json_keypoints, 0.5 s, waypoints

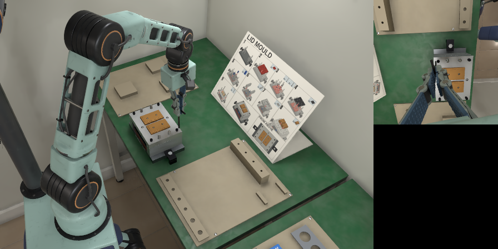R 395 279 181, 0 -2 -100, -92 -38 1, 4. Base. Camera 115 -566 1059, 23 64 -73, 94 -33 1
{"arm": {"points": [394.9, 281.1, 300.8, 405.6, 283.6, 180.8, 383.6, 274.6, 181.0]}, "base": [0.0, 0.0, 0.000]}

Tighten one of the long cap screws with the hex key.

{"arm": {"points": [388.6, 285.9, 300.9, 388.9, 295.5, 180.8, 388.0, 275.5, 180.9]}, "base": [0.1, -0.1, 0.000]}
